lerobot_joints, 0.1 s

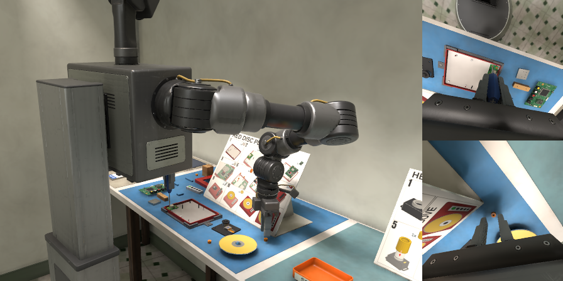R joints 83 31 -117 117 -64 -19 27, 402 -219 37, 0 0 -100, -57 -82 0, 24. L joints 91 14 -118 143 -71 -21 -145, 297 158 112, 0 0 -100, 0 100 0, 19. Torso joints 798. Base. Camera -483 -906 622, 66 71 -25, 73 -68 1
{"right_j1.pos": 82.6, "right_j2.pos": 30.9, "right_j3.pos": -117.2, "right_j4.pos": 116.6, "right_j5.pos": -64.2, "right_j6.pos": -18.9, "right_j7.pos": 27.3, "right_grip.pos": 22, "left_j1.pos": 91.1, "left_j2.pos": 13.7, "left_j3.pos": -118.1, "left_j4.pos": 142.6, "left_j5.pos": -71.4, "left_j6.pos": -21.2, "left_j7.pos": -144.6, "left_grip.pos": 17, "t1.pos": 797.9, "forward.pos": 0.0, "left.pos": 0.0, "turn_left.pos": 0.0}

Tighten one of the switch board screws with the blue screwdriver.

{"right_j1.pos": 83.3, "right_j2.pos": 31.1, "right_j3.pos": -117.0, "right_j4.pos": 117.3, "right_j5.pos": -64.7, "right_j6.pos": -18.5, "right_j7.pos": 28.0, "right_grip.pos": 22, "left_j1.pos": 93.4, "left_j2.pos": 13.0, "left_j3.pos": -119.5, "left_j4.pos": 143.3, "left_j5.pos": -69.2, "left_j6.pos": -20.5, "left_j7.pos": -113.4, "left_grip.pos": 0, "t1.pos": 792.2, "forward.pos": 0.1, "left.pos": 0.0, "turn_left.pos": 0.0}
